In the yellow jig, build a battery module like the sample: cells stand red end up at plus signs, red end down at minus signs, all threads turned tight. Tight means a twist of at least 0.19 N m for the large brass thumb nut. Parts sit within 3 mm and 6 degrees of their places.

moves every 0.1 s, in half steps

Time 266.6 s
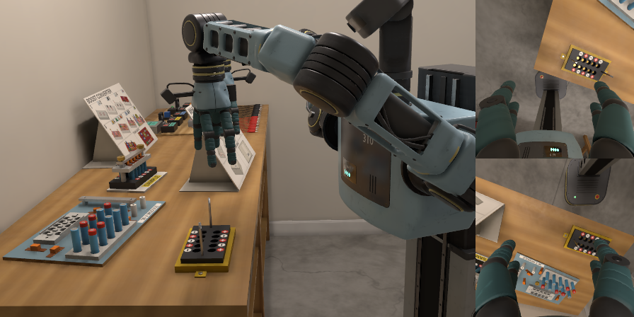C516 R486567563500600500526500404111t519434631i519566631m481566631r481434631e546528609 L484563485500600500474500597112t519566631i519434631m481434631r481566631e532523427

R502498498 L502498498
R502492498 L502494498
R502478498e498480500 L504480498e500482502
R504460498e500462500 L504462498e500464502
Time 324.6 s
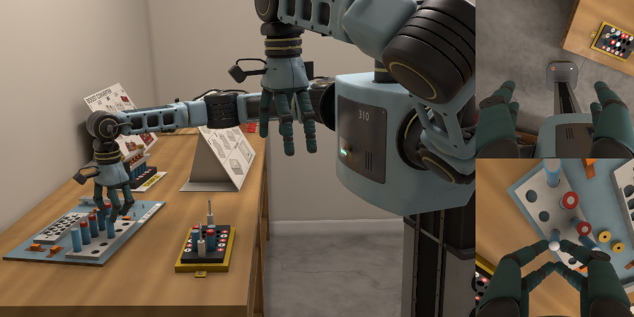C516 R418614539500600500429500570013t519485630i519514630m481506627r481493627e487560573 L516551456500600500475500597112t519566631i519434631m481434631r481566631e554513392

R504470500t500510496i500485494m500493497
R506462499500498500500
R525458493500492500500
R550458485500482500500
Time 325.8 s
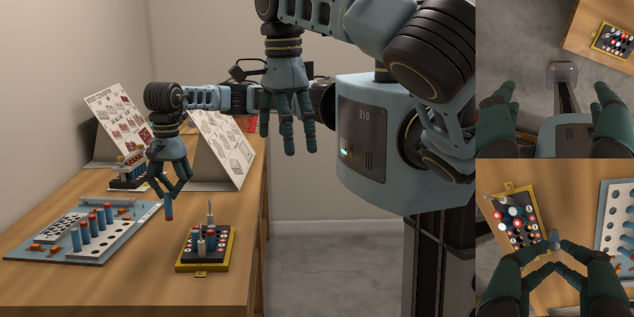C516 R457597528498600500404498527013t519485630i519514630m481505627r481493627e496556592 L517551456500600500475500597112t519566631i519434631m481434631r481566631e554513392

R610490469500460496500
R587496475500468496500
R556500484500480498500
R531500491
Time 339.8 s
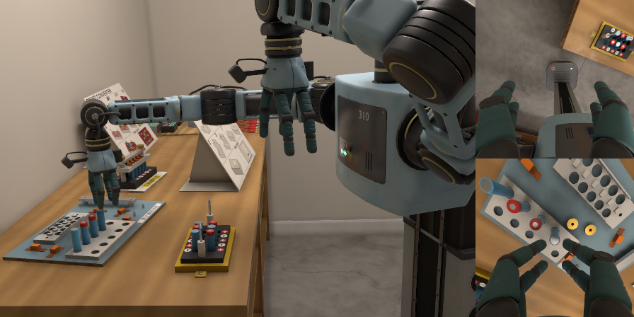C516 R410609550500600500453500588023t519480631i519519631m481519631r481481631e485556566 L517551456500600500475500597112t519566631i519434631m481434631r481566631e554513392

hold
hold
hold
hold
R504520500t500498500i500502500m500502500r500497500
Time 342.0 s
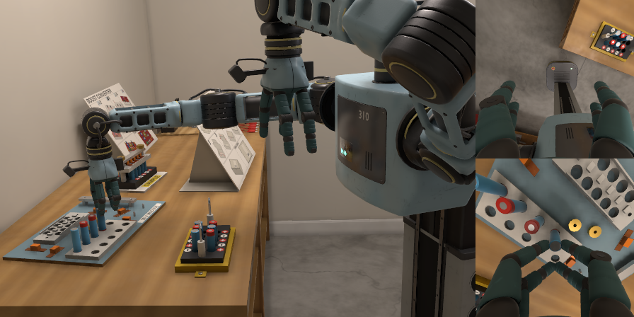C516 R410614550500600500454500589013t519486630i519515630m481506627r481494627e486558567 L516551456500600500475500597112t519566631i519434631m481434631r481566631e554513392

R508462499500498500500
R529460493500486500500
R554462486500472500500
R587462479500456500500
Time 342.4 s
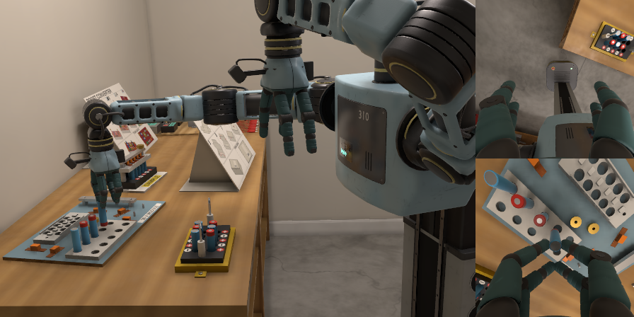C516 R413608549500600500449500586013t519486631i519516631m481506628r481494628e487557572 L516551456500600500475500597112t519566631i519434631m481434631r481566631e554513392

R616462472500442500500
R636460466500430500500
R651462460500420498500e549488590
R655466456500416498500e548488576
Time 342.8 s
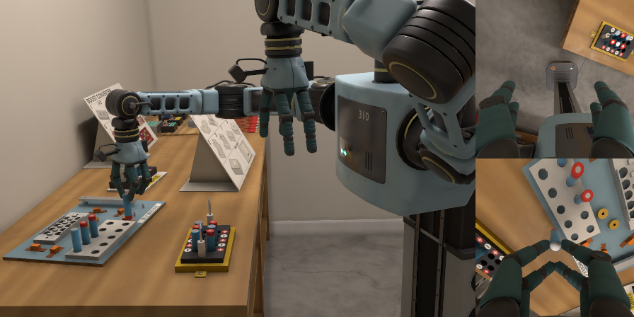C516 R432602544498600500423498563013t519486631i519516631m481506628r481494628e494556589 L517551457500600500475500597112t519566631i519434631m481434631r481566631e554513392

R658470454500414496500
R658474452500416496500
R656476452500416496500
R648482453500420496500
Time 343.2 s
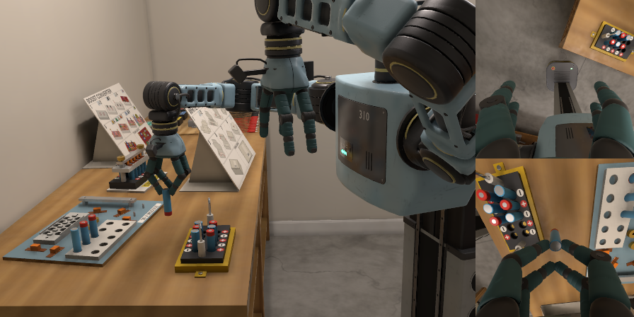C516 R456598537498600500403498522013t519486631i519516631m481506628r481494628e501555598 L517551456500600500475500597112t519566631i519434631m481434631r481566631e554513392

R638486454500424496500
R615494462500436496500
R592498468500450496500
R560500480498468496500
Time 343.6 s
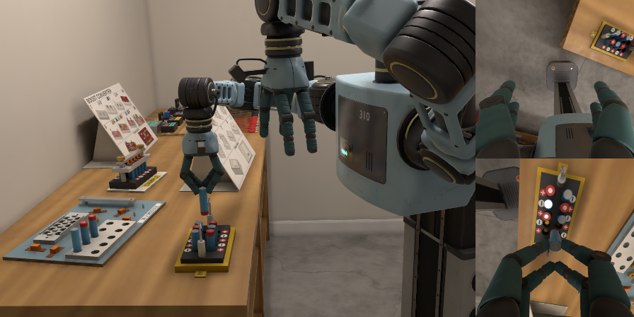C516 R475596531499600501401499485013t519486631i519516631m481506628r481494628e503555600 L517551456500600500475500597112t519566631i519434631m481434631r481566631e554513392

hold
hold
hold
hold
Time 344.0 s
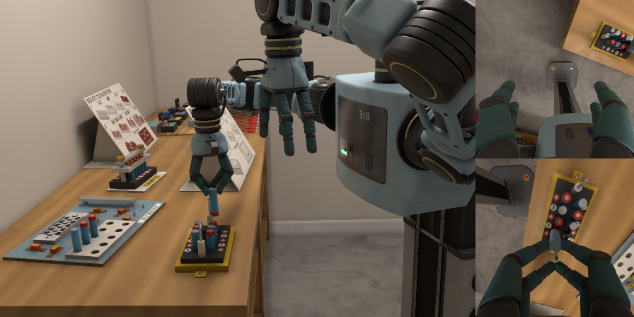C516 R479597529500600500402500478013t519486631i519516631m481506628r481494628e503555601 L516551456500600500475500597112t519566631i519434631m481434631r481566631e554513392

hold
hold
hold
R500498498
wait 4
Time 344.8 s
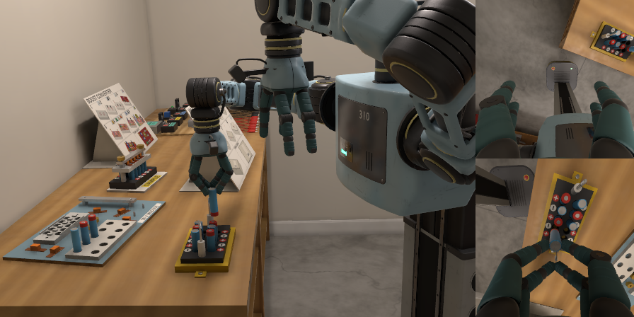C516 R479597529500600500402500478013t519486631i519516631m481506628r481494628e503555600 L517551456500600500475500597112t519566631i519434631m481434631r481566631e554513392

R502518502
R500540502
R500566502
R500580502
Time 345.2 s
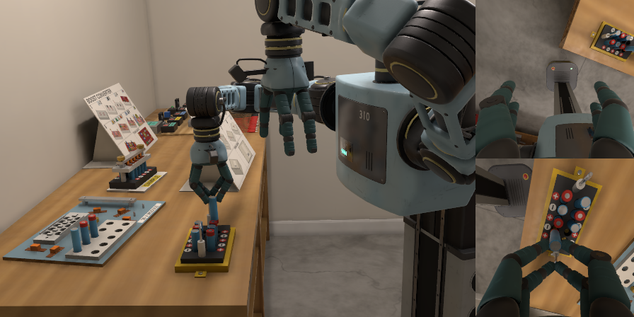C516 R478603529501600500402500478013t519486631i519516631m481506628r481494628e503557601 L517551456500600500475500597112t519566631i519434631m481434631r481566631e554513392

R502570500500500502500
R504554500
R504538500t500509497i500483493
R504532500
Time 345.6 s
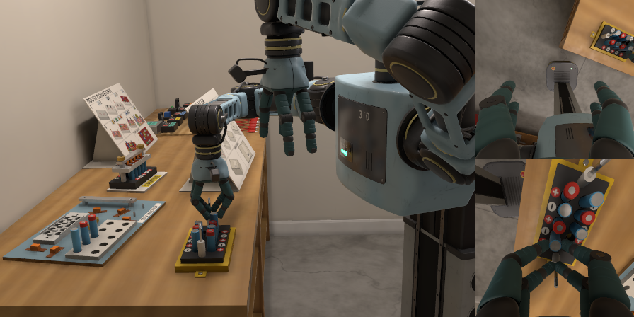C516 R479612529500600500402500478013t519486631i519515631m481506628r481494628e504560601 L517551456500600500475500597112t519566631i519434631m481434631r481566631e554513392

R504522500
hold
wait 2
Rt500507497i500488495m500496498r500504498
R502498500t500502499i500496498m500499499r500502499
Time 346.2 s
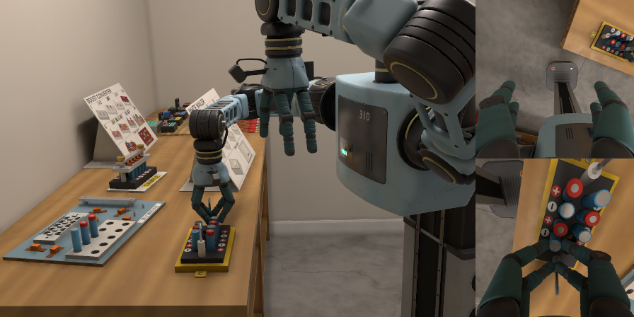C516 R479615529500600500402500478014t519485631i519516631m481507628r481494628e505561602 L517551456500600500475500597112t519566631i519434631m481434631r481566631e554513392

Rt500499500i500501500m500501500r500499500
R502494500t500497500i500503500m500503500r500497500
R502476500t500495500i500504500m500504500r500495500
R502452500m500504500
R502418498m500505501r500495501e492470495
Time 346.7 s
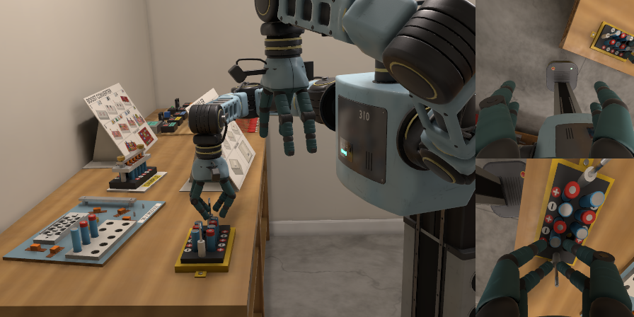C516 R479610530500600500402500478023t519481631i519520631m481511628r481489628e504560602 L516551456500600500475500597112t519566631i519434631m481434631r481566631e554513392

R503396506502504500500i500500501m500507502r500493502
R504398539502524500500m500507502r500493502
R506418579500546500500m500506502r500494502
R507454607500562500500
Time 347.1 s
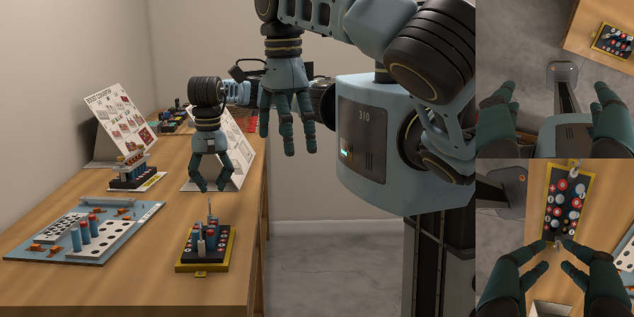C516 R479595536499600500400499492023t519480631i519520632m481518630r481482630e507554604 L516551456500600500475500597112t519566631i519434631m481434631r481566631e554513392

R508484611500566500500
R507502583500550498500m500502501r500498501
R505504547i500500499
R502502516
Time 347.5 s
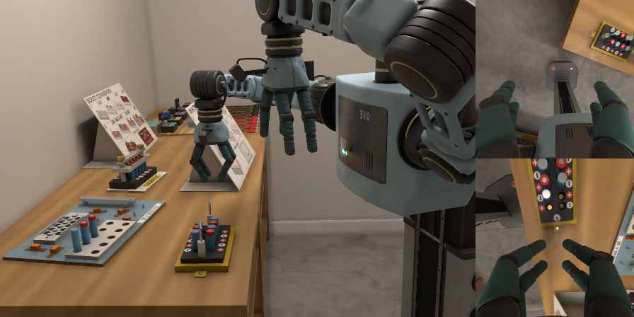C516 R480595549500600499402500518023t519480631i519519631m481520631r481480631e519554613 L517551457500600500475500597112t519566631i519434631m481434631r481566631e554513392

R502500502502504500500
hold
hold
hold
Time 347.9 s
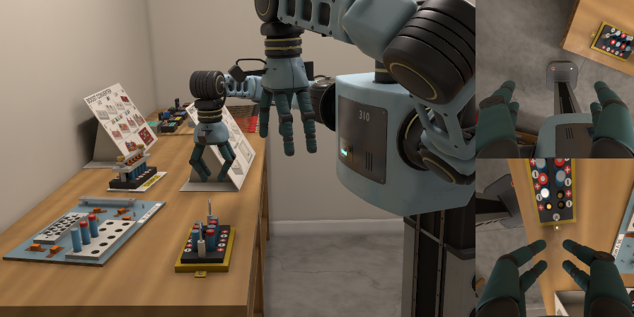C516 R480595549500600500402500519023t519480631i519520631m481520631r481480631e519554613 L517551456500600500475500597112t519566631i519434631m481434631r481566631e554513392

R502498500 B499499503
B496495510
B492489521
B489482533
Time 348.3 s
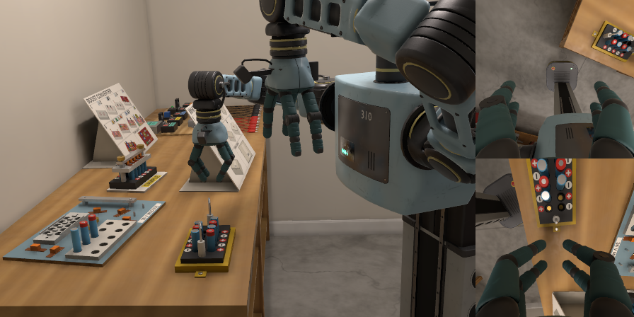C516 R479595548500600500401500515023t519480631i519520631m481520631r481480631e517554614 L520551456500600500471500596112t519566631i519434631m481434631r481566631e558513393

B485476544
B482471553
B479467561
B477463568
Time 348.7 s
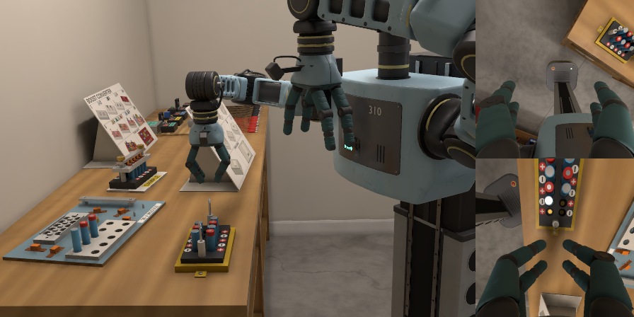C516 R477595545500600500400500498023t519480631i519520631m481520631r481480631e505553615 L532551461500600500456500590112t519566631i519434631m481434631r481566631e578513404

B476460574
B475458578
B474456581
B474456581
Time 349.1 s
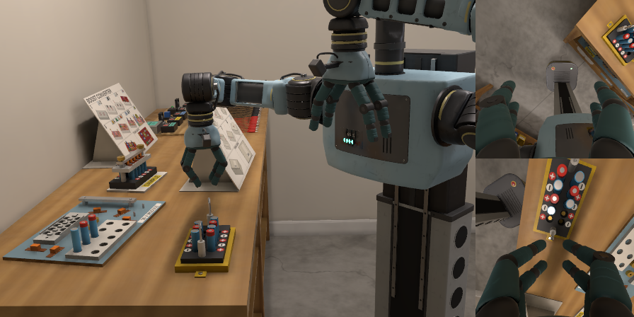C516 R474595539500600500403500475023t519480631i519520631m481520631r481480631e486554614 L547551471500600500436500577112t519566631i519434631m481434631r481566631e605513425

B474457579
B475459576
B476461572
B479464566
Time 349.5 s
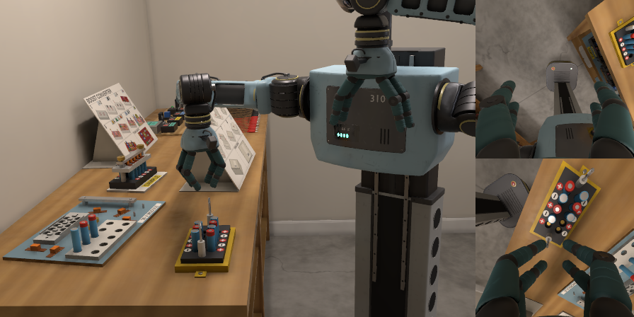C516 R473595534500600500411500455023t519480631i519520631m481520631r481480631e467554609 L559551483500600500421500561112t519566631i519434631m481434631r481566631e627513451

B481468558
B483474549
B486480539
B490485528
